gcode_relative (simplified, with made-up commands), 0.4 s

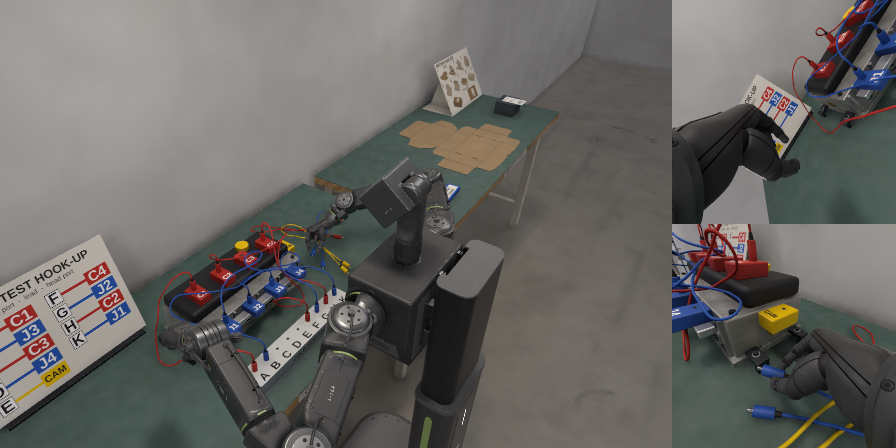R 507 -216 59, -28 55 -79, 89 46 1, 4, tips 13 28 104, 13 50 105, 5 38 53, -8 36 47, -19 35 43. L 380 429 235, 30 12 -95, -92 29 -25, 15, tips 12 -20 104, 13 -58 105, 5 -36 62, -8 -34 56, -18 -33 50. Base. Camera -352 850 1137, 48 -66 -58, -81 -59 1

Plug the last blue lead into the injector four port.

T1 G91 G1 X-3.8 Y11.5 Z26.3 A-4.3 B-10.7 C9.5 S0.0
